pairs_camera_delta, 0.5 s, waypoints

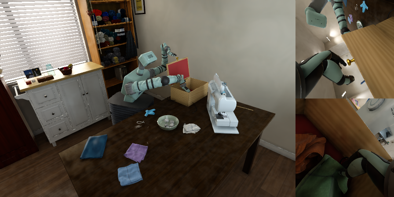R 401 -18 1659, 3 85 52, 65 38 -66, 0, tips 11 30 105, 18 40 105, 4 40 106. L 290 -459 1732, 85 47 -25, 43 -35 83, 22, tips 13 -15 104, 13 -63 105, 5 -37 62. Base. Camera 845, -8 -88 -47

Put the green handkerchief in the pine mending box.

R: position x=+12 y=+21 z=-4 rotation rx=-4.4 ry=+2.1 rz=-3.4 grip=+1 thumb thumb_x=+4 thumb_y=+24 thumb_z=-11 index index_x=-1 index_y=-14 index_z=-7 middle middle_x=+1 middle_y=-8 middle_z=-5 | L: position x=+0 y=+0 z=+0 grip=-1 thumb thumb_x=+0 thumb_y=+0 thumb_z=+0 index index_x=+0 index_y=+0 index_z=+0 middle middle_x=+0 middle_y=+0 middle_z=+0 | base forward=+0 left=+0 turn_left=+0.0
